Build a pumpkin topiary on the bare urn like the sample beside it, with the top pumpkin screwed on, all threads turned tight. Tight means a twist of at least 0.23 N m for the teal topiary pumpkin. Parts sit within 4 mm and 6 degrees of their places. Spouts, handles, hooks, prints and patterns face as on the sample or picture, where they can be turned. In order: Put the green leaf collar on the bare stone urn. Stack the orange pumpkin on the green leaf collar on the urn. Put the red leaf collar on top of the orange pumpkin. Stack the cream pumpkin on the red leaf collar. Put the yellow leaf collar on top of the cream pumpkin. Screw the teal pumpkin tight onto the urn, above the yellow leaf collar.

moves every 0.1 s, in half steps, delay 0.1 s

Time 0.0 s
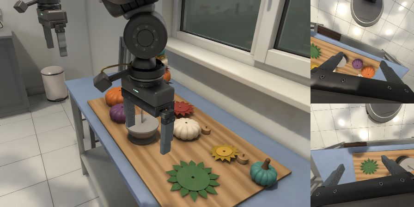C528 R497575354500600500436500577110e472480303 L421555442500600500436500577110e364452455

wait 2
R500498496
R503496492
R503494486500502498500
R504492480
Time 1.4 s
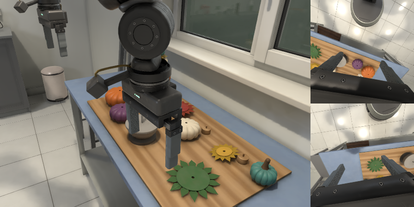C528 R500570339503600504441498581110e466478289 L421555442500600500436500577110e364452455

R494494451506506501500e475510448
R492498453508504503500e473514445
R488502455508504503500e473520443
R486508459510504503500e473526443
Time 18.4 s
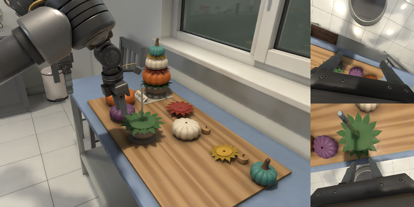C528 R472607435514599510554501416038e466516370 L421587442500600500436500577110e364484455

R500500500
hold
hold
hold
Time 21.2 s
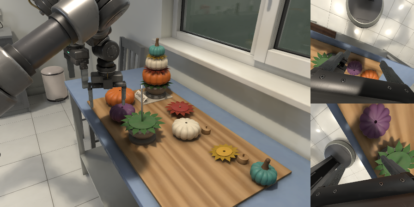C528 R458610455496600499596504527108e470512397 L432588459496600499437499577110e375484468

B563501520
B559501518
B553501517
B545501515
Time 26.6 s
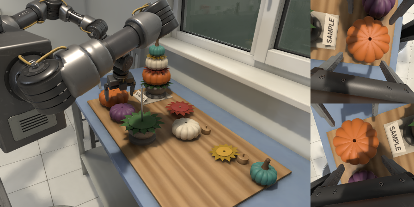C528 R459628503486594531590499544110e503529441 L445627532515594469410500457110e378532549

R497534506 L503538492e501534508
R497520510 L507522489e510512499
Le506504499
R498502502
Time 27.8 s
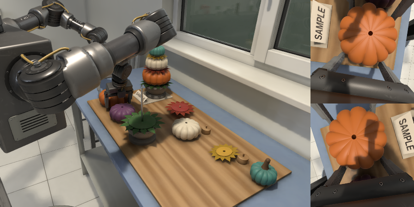C528 R458636503486594530590500543101e503536444 L444636531514594470410500457100e379539551

R497480506 L503482490498500498500
R497460506e497466492 L505462490
R502432500504496500500 L505436484498498498500
R505412492504494500500 L508414475498496500500
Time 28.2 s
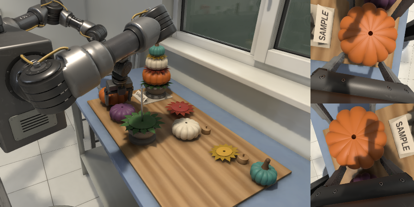C528 R458631503486594530590500544100e502533444 L445631531515594470410500456100e378537551

R513396485502490502500 L513398465498492500500
R518388479502488502500 L516390459498490500500
R520384478504486502500 L518386455496488498500
R520386476504484502500e510426431 L516388453496488498500
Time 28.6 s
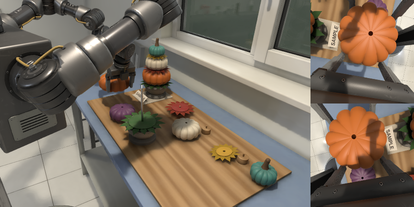C528 R462611499484595529587499550100e504518435 L447611525517595472414500450100e375525548

R525392470502482502500 L519392445496484498500
R534400461502478502500 L526400434498480498500e503442470
R547424446502472502500 L536424413498474498500e519456470
R560448433502464502500 L543448395498466498500e535468469
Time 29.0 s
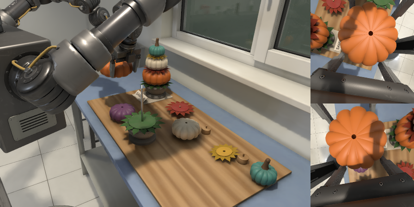C528 R467592492481595527581499559100e507505420 L449592517520594474420500440100e373513544

R565458427502460504500 L548458386496464498500e547474464
R560454431502462504500 L548452390496464498500
R549444440502466502500 L541442401496470496500
R536438451502472502500 L533436417498474496500
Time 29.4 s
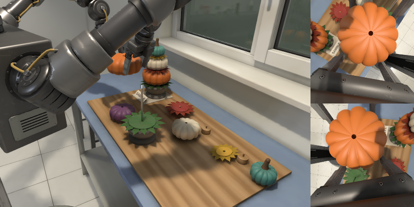C528 R483581476474594520561500580100e513501401 L458581495526595481440500420100e382506536

R523446466502480502500 L526446438496482496500
R514460479502486502500 L520462458496488496500
R505478492 L514480477
hold
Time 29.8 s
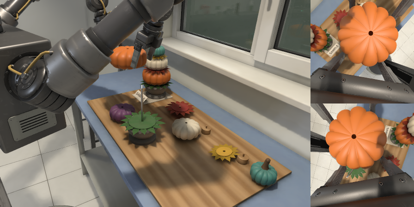C528 R489572469471594517550499587100e513496392 L462572484529594484451500413100e387499527

hold
hold
hold
R501500486 L514498475
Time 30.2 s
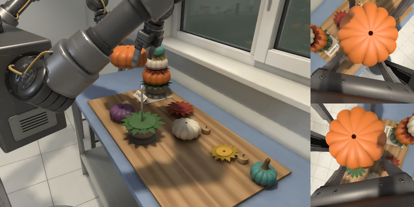C528 R489571469471594517550500587100e512496391 L462571484529594484451500413100e387499527

R511500465 L524500456
R526502438 L539502427
R533502417 L548502408
R539504403 L554502394
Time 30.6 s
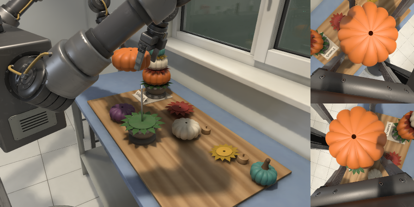C528 R493572459472594517550499587100e514497384 L467572475529594484451500413100e393499522

R539504405e522534408 L552504394
R531508418e525546422 L546508410
R524514438500500502500e521544442 L536512429498502496500
R511520467 L524518458
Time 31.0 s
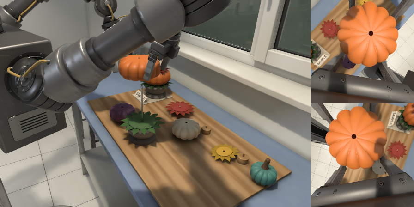C528 R502574441472594518550499587100e518503365 L475574456528595484451500413100e406499509

R499524490 L512522481
R494524503 L507524493
R492522505 L504522496
R494520503 L507522495e506508501
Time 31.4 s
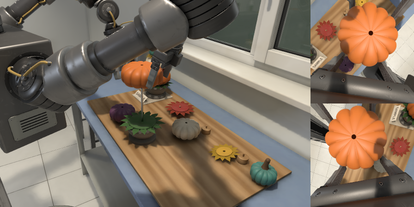C528 R503579438472594517550499587100e521508361 L477578453529594483450500413100e410501505

R494520501 L507520493
L505512492
R492504503
L504498496
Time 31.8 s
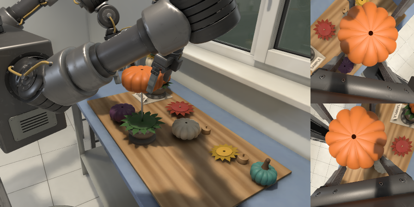C528 R504582437472594517550499587100e522510361 L477582453529594483450500413100e411503506

hold
hold
R494508503 L507506495
R493518505 L507518495
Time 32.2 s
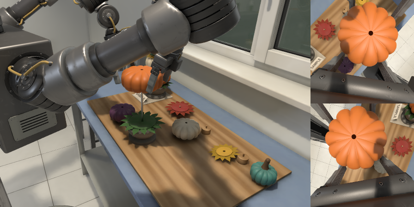C528 R503582437472594517550499587100e522510361 L477582453529594483450500413100e411503506

R492534505 L504534496
R492546505 L505546494
R494556503 L507556495
R496560504e523544510 L507560493
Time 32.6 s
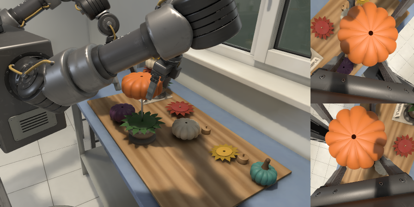C528 R503590438472594517550499587100e524513362 L477590453529594483450500413100e413507507

R494562503 L507562493
R494562503 L505562494
R494562503 L505560494
R494560503 L505560494
